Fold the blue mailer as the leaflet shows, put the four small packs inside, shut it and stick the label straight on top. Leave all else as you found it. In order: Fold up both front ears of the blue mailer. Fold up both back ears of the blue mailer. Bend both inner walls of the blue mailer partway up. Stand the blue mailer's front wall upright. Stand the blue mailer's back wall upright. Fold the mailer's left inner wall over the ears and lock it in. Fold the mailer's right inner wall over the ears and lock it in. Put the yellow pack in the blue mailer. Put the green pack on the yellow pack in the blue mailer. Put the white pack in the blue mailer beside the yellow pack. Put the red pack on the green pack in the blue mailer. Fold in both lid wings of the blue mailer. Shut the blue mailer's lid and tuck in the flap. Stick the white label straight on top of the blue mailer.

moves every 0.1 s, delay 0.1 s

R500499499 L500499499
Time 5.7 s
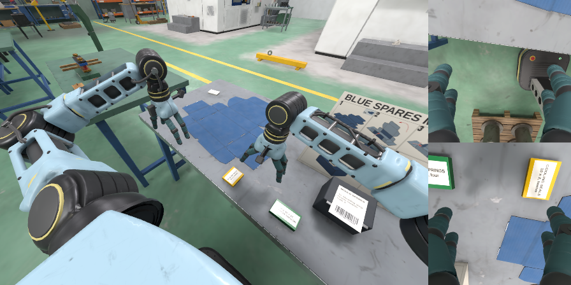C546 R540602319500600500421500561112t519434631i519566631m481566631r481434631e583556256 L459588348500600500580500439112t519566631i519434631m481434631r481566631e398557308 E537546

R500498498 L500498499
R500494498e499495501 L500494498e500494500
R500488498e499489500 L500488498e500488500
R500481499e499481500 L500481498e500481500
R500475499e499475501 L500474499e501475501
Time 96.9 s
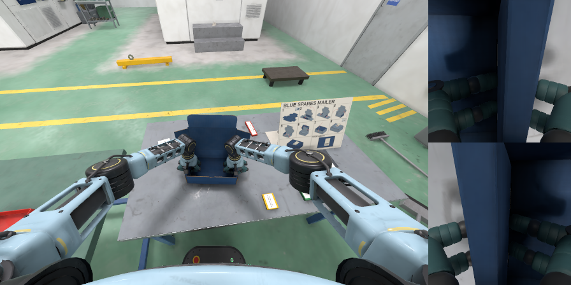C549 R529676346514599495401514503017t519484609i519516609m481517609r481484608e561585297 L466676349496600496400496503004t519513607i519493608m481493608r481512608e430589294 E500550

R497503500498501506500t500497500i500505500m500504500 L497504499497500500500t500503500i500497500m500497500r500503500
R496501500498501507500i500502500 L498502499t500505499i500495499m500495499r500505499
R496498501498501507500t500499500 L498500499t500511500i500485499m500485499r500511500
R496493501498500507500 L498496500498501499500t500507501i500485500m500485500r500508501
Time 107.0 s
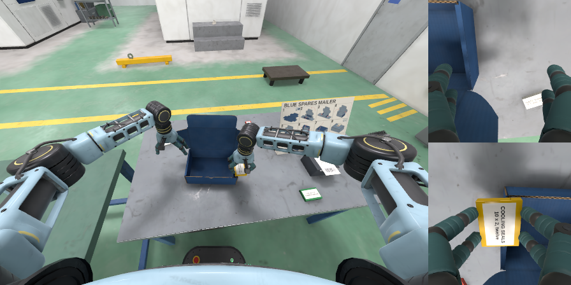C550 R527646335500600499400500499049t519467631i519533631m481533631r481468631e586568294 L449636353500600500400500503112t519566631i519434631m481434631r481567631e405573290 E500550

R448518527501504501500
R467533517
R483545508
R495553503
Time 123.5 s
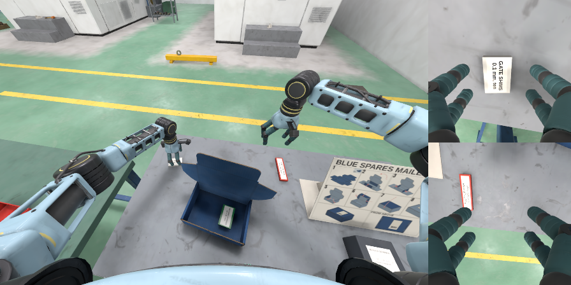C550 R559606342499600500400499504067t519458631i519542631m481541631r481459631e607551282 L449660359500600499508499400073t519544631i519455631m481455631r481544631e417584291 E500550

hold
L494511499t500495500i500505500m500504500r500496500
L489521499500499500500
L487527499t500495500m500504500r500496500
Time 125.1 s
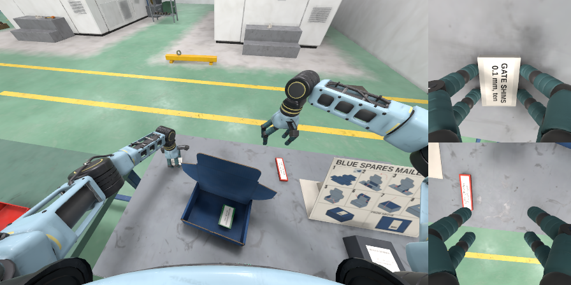C550 R559606342499600500400499504067t519458631i519542631m481541631r481459631e607551282 L445672359500600500509500400048t519531631i519467631m481467631r481531632e423588291 E500550

L499487497t500489497i500517496m500518496r500483496
L499477494500502500500
L497475487500514500500m500516497e472491494
L496478479500527500500t500491498
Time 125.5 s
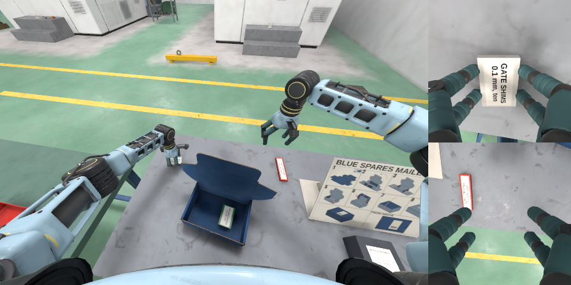C550 R559606342499600500400499503067t519458631i519542631m481541631r481459631e607551281 L445668358500600500508500400044t519529631i519469631m481469631r481529631e420587290 E500550

L495484471500537500500
L495487466500541500500
L495488462499543500500
L496488460499544500500
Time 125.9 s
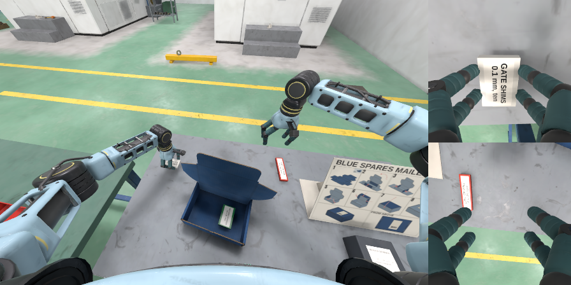C550 R559606342499600500400499504067t519458631i519542631m481541631r481459631e607551282 L444662350500600501470501405044t519529631i519469631m481469631r481529631e408585286 E500550

L497487459499544500500
L498486457499544500500
L500484455499544500500
L503483452499544500500e474485483
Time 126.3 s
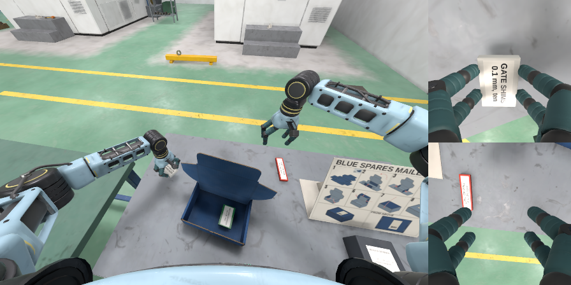C550 R559606342499600500400499504067t519458631i519542631m481541631r481459631e607551282 L443658338500600501430501429044t519529631i519469631m481469631r481529631e398583280 E500550

L507482450499544500500
L511481448499544500500
L519480445499545500500
L528479443499544500500
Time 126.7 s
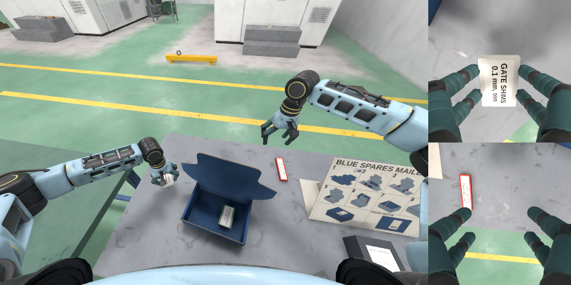C550 R559606342499600500400499504067t519458631i519542631m481541631r481459631e607551282 L445652322500600501405500469044t519529631i519469631m481469631r481529631e389578274 E500550

L542480444499541500500
L554482446499536500500
L567486453499530500500
L575490460499523500500e546521535
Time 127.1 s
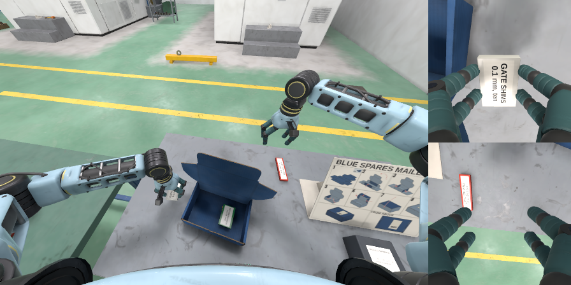C550 R559606343500600500400500504067t519458631i519542631m481541631r481459631e607551282 L458646305500600501401500512044t519529631i519469631m481469631r481529631e388577274 E500550

L580495469499517500500e559523539
L580500476500511500500e567523536
L570510483500507500500
L555522488
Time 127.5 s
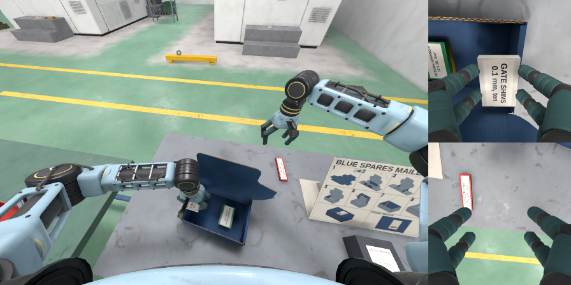C550 R559606342500600500400500504067t519458631i519542631m481541631r481459631e607551282 L483646296499600500405499531044t519529631i519469631m481469631r481529631e405584285 E500550

L534536492500502499500
L517546495
L505551498
L500551499
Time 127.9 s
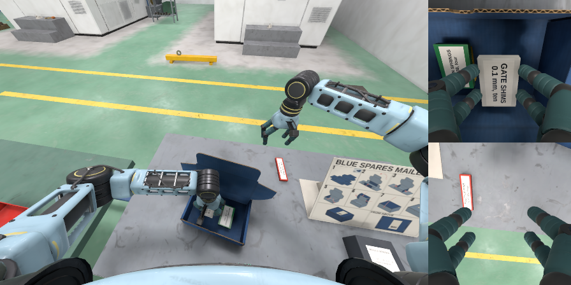C550 R559606342499600500400499504067t519458631i519542631m481541631r481459631e606551282 L494657293499600500406499533044t519529631i519469631m481469631r481529631e418591288 E500550

L498543499
L498531500
L498518499
hold
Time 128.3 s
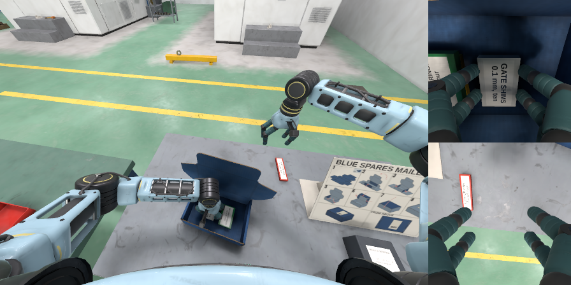C550 R559606342499600500400499504067t519458631i519542631m481541631r481459631e606551282 L494670293500600500406500533044t519529631i519469631m481469631r481529631e421596285 E500550

hold
L499501499
hold
hold
hold
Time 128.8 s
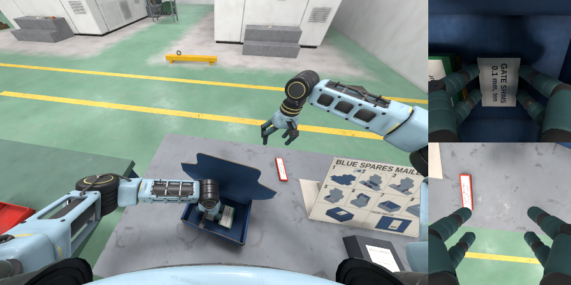C550 R559606342499600500400499504067t519458631i519542631m481541631r481459631e606551282 L494671293500600500406500533044t519529631i519469631m481469631r481529631e421596284 E500550

hold
L499500500
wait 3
R511520496500501500500t500503500i500496500m500496500r500504500 L499499500t500495500i500508499m500508499r500492499
R523541492t500507501i500491500m500490500r500510500 L499496500t501500500i500499500m500501500r500501500
R533558489500502500500t500503500i500496500m500496500r500504500 L500482499t500502500i500498500m500498500r500502500
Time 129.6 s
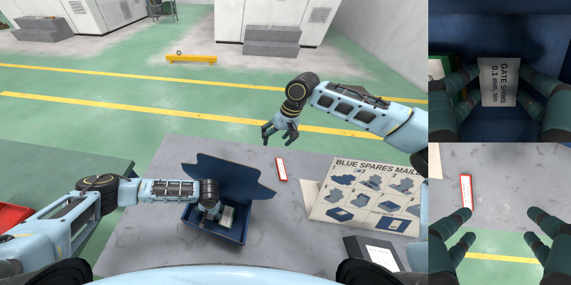C550 R561609342499600500400499504065t519459631i519540631m481540631r481460631e607552282 L494671294500600500406500533045t519530631i519468631m481469631r481530631e421596284 E500550

R537564488500502500500t500499500i500501500m500502500r500498500 L500465499t500504500i500496500m500496500r500504500
R538566488500503499500t500497500 L500453499t499508500i500492500m500492500r500508500
R538567488501503499500e509516486 L499448499t500508500r500508500
R537567488501503499500e507516487 L496449500t500505500i500496500m500496500r500505500
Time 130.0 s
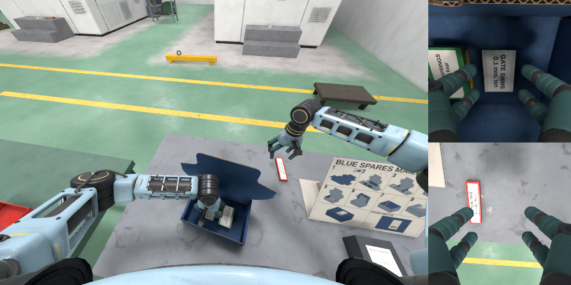C550 R572629339499600499400500506062t519460631i519539631m481539631r481461631e611558276 L494661294500600500406500533056t518536631i519463631m481463631r481535631e419594286 E500550

R538567488 L491453501
R538567488500502500500 L474465505i500501500
R536563488501502500500 L455478510
R526545491501502499500 L439489514e446476484
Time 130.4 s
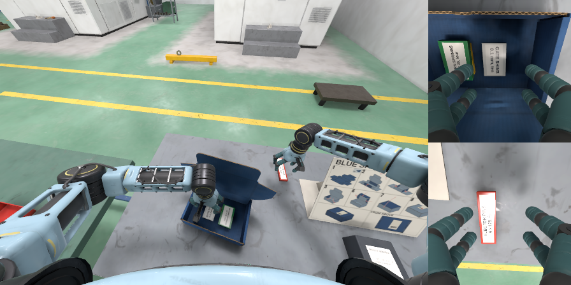C550 R584651336499600499400499509063t519460631i519539631m481540631r481460631e613564272 L490647295500600500406500533062t519539631i519460631m481461631r481539631e415589288 E500550

R514525494 L430496517
L426499518
L429500517
L448500512
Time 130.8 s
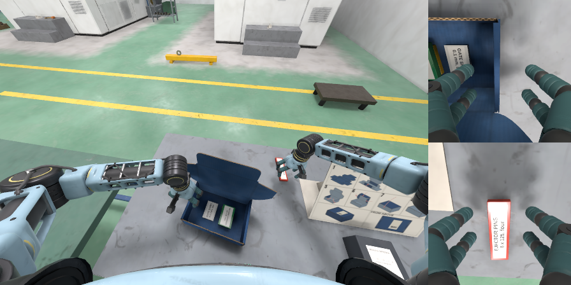C550 R590660334500600500401500510063t519460631i519539631m481540631r481460631e613568271 L469645300501600500406500533061t519539631i519461631m481461631r481539631e398581281 E500550

L470500506
hold
hold
hold
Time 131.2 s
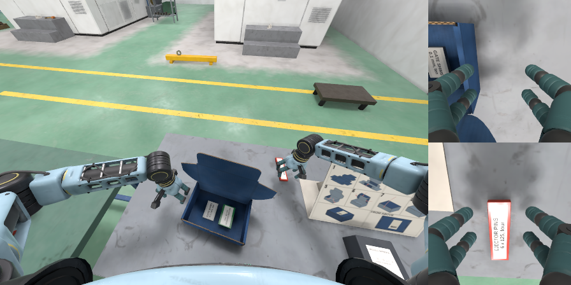C550 R590660334500600500401500511063t519460631i519539631m481540631r481460631e613568271 L459646303500600500406500533061t519539631i519461631m481461631r481539631e389577275 E500550

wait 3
R499499499
R498499499
hold
hold
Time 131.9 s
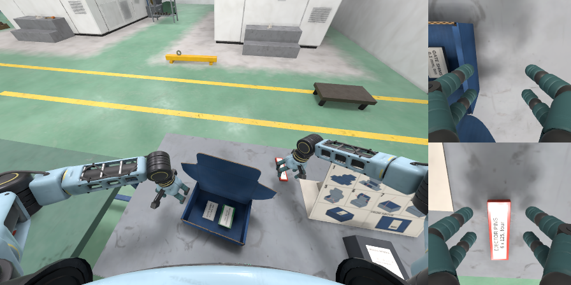C550 R589660334500600500401500511063t519460631i519539631m481540631r481460631e613568271 L459646303500600500406500533061t519539631i519461631m481461631r481539631e389577275 E500550

hold
hold
R501508513t500505500i500495500m500495500r500505500
R503517527
R504523535t500505500m500495500r500505500
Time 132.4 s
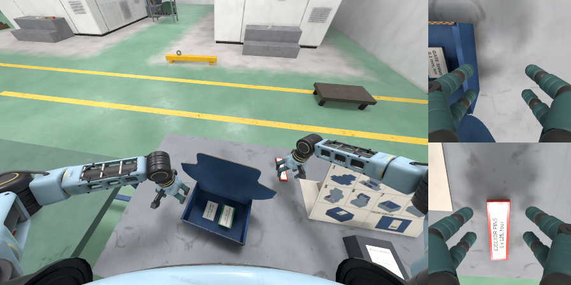C550 R589660335500600500401500511062t519461631i519539631m481540631r481460631e613568272 L459646303500600500406500533061t519539631i519461631m481461631r481539631e389577275 E500550

R504525535500499500500t500505500i500495500m500495500r500505500
R503523525t500505500i500495500m500495500r500505500
R502520513t500505500i500495500m500495500r500505500
R501513505t500505500i500495500m500495500r500505500
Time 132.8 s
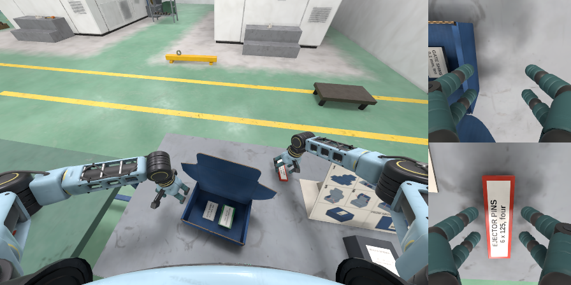C550 R591668345500600499400500510049t519467631i519533631m481534631r481466631e603574280 L459646303500600500406500533061t519539631i519461631m481461631r481539631e389577275 E500550

Rt500505500i500495500m500495500r500505500
Rt500505500i500495500m500495500r500505500
Rt500505500i500495500m500495500r500505500
Rt500500499i500494500m500495500r500505500
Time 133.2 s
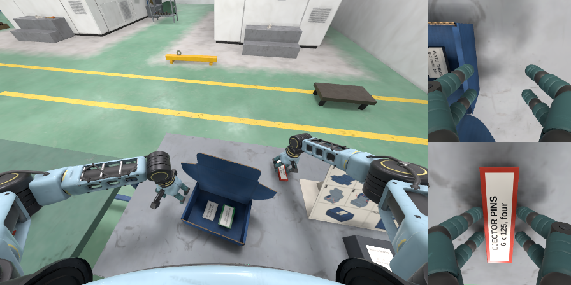C550 R591671347500600500400500510039t519473631i519528631m481528631r481472631e600577282 L459646303500600500406500533061t519539631i519461631m481461631r481539631e389577275 E500550

R499500499t500501500i500498500m500498500r500502500
Rt500505499i500492498m500493498r500507498
Rt500510498i500487496m500488497r500513496
R500498499t500512497i500484495m500485496r500516495 L497499499
R500488498t500511497e505491500 L480499499
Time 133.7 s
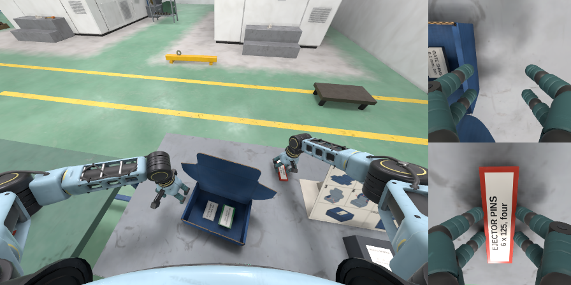C550 R591672347500600500400500510035t519474631i519526631m481526631r481474631e600577282 L459646303500600500406500533061t519539631i519461631m481461631r481539631e389577275 E500550

R497475498 L461500499
R488459494501498500500r500514496 L446500498
R477447489500495500500 L442500497
R468440485500493500500 L456499497
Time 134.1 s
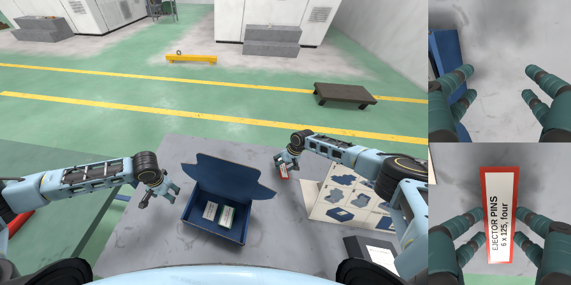C550 R589664346500600500400500509034t519475631i519526631m481526631r481475631e603573280 L447646303500600500406500533061t519539631i519461631m481461631r481539631e383573268 E500550

R465440484500492500500
R473455488
hold
hold
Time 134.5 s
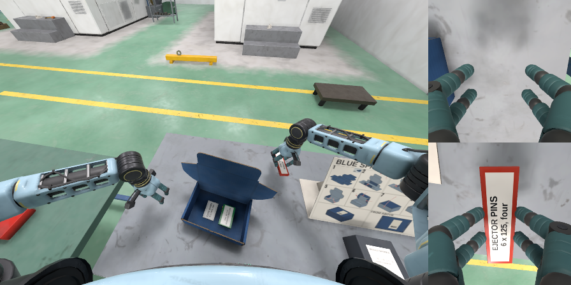C550 R580647343501600501400501502034t519475631i519526631m481526631r481475631e610565277 L439645303500600500406500533061t519539631i519461631m481461631r481539631e378569262 E500550

hold
hold
hold
hold
B494503495
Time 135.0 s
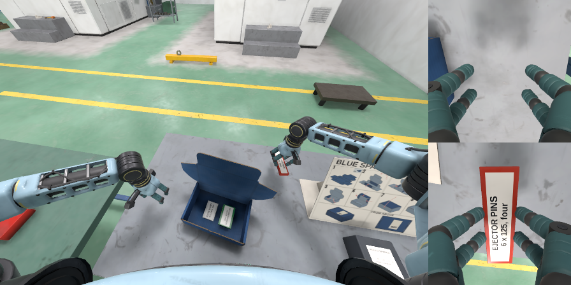C550 R579646342500600500400500501034t519475631i519526631m481526631r481475631e610564277 L439645303500600500406500533061t519539631i519461631m481461631r481539631e378569261 E500550

B484509487
B473515478
B464520470
B456525464
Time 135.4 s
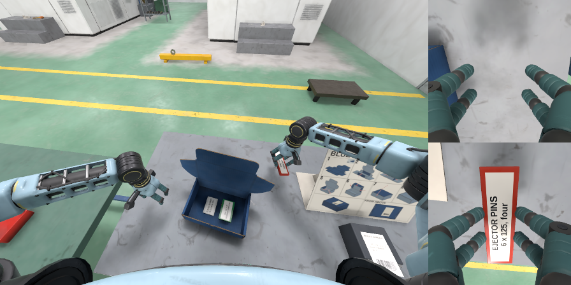C550 R579646341500600500400500501034t519475631i519526631m481526631r481475631e610564278 L438645302500600500406500533061t519539631i519461631m481461631r481539631e378568260 E500550

B450529459
B447531456
B446532454
B447531455
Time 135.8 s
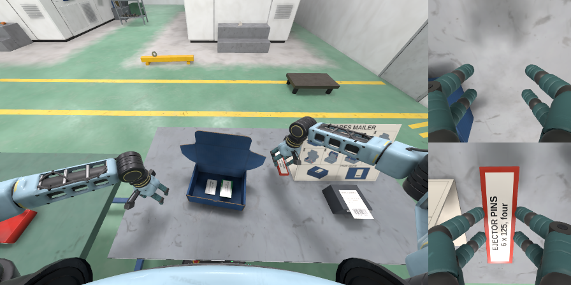C550 R579646342500600500400500501034t519475631i519526631m481526631r481475631e610564282 L439645303500600500406500533061t519539631i519461631m481461631r481539631e379569262 E500550

B451528459
B457525464
L500500501 B464520470
B473515478
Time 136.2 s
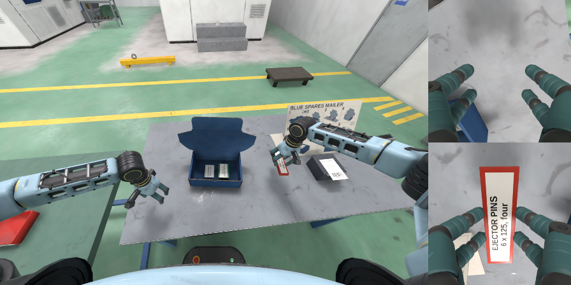C549 R579645343500600501400500501034t519475631i519526631m481526631r481475631e610564282 L439645304500600500406500533061t519539631i519461631m481461631r481539631e379569264 E500550

B484509487
hold
hold
R475501505 B500500500
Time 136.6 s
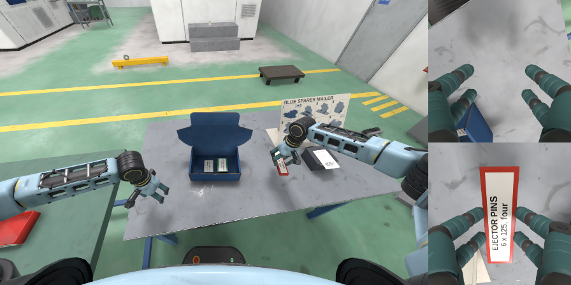C549 R579645343500600501400500501034t519475631i519526631m481526631r481475631e610564278 L439645304500600500406500533061t519539631i519461631m481461631r481539631e379569263 E500550

R448499506
R425497505
R416496506e458506536
R413498508
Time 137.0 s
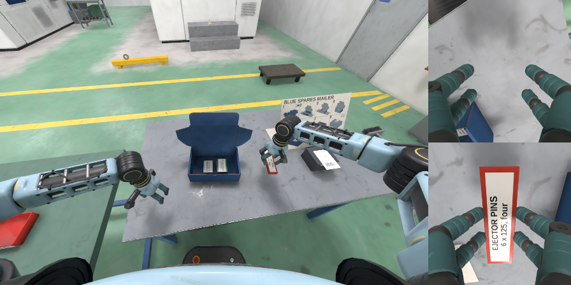C550 R563646344500600500400500501034t519475631i519526631m481526631r481475631e605566282 L439645303500600500406500533061t519539631i519461631m481461631r481539631e378569262 E500550

R414499510
R415499509
R414498508500499501500
R414497508
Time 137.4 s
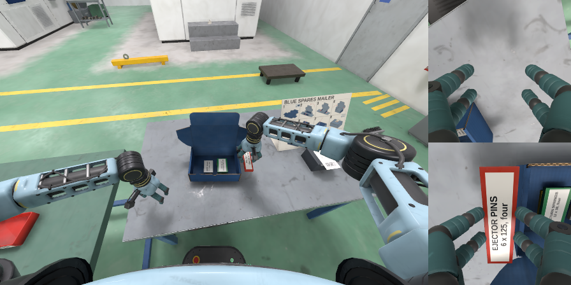C550 R536646348501600500400501501034t519475631i519526631m481526631r481475631e589568293 L439645303500600500406500533061t519539631i519461631m481461631r481539631e378569261 E500550

R418497507e429504518
R440498505
R466498502
R487499500
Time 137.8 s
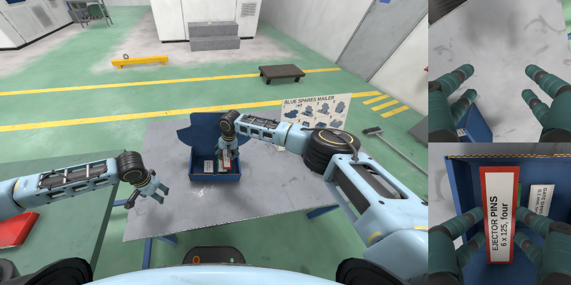C550 R513645350500600499400500500034t519475631i519526631m481526631r481475631e569570300 L439645303500600500406500533061t519539631i519461631m481461631r481539631e379569261 E500550

hold
hold
hold
hold
